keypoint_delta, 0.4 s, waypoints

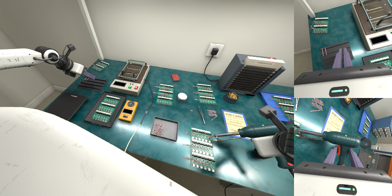R 450 398 126, 59 76 27, 80 -60 -4, 46. L -355 438 545, 21 84 50, 93 -1 -38, 7. Base. Head 27 50. Camera 518, 0 76 64, 100 0 0

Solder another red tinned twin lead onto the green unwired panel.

R499500500505496500497501500 L427524540488495518477494512 B500500500 E499500
